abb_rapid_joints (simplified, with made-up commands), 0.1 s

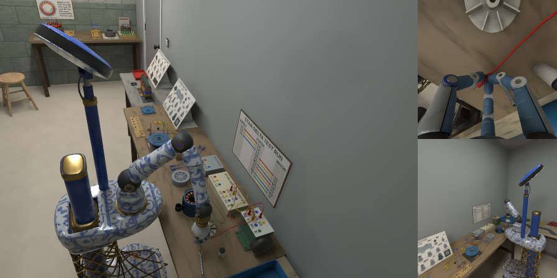R joints 12 40 -34 122 43 31 -4, 349 -251 51, -1 0 -100, 26 -96 0, 5, tips 0 -14 144, 6 6 142, -6 6 142. Torso joints 586. Base. Camera -45 -969 1302, 37 72 -59, 92 -38 11
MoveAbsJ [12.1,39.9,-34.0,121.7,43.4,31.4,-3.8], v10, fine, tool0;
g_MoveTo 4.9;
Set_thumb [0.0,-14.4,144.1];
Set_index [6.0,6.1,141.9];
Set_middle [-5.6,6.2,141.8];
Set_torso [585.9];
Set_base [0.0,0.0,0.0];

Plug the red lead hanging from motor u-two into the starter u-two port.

MoveAbsJ [9.4,37.2,-36.8,122.5,41.2,32.4,-1.4], v150, fine, tool0;
g_MoveTo 0.0;
Set_thumb [0.0,-1.4,137.1];
Set_index [-6.0,-3.9,132.9];
Set_middle [5.4,-2.8,132.8];
